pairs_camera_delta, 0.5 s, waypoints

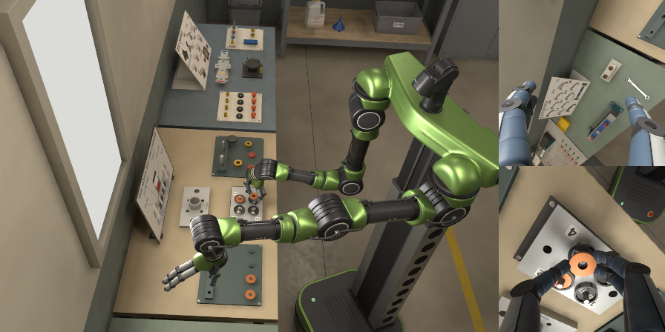R 20 132 2129, -3 70 72, 68 54 -49, 31, tips 0 -24 145, 12 23 147, -12 24 146. L -164 330 1338, -51 68 53, 79 13 60, 126, tips 0 75 145, 12 -74 147, -12 -74 147. Base. Camera 2561, 4 -68 -73

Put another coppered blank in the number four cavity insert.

R: position x=+0 y=+4 z=+3 rotation rx=+0.9 ry=+0.5 rz=-0.4 grip=-14 thumb thumb_x=+0 thumb_y=+10 thumb_z=-3 index index_x=+0 index_y=-10 index_z=-3 middle middle_x=+0 middle_y=-9 middle_z=-3 | L: position x=+0 y=+0 z=+0 rotation rx=+0.0 ry=+0.1 rz=-0.1 | base forward=+0 left=+0 turn_left=+0.0
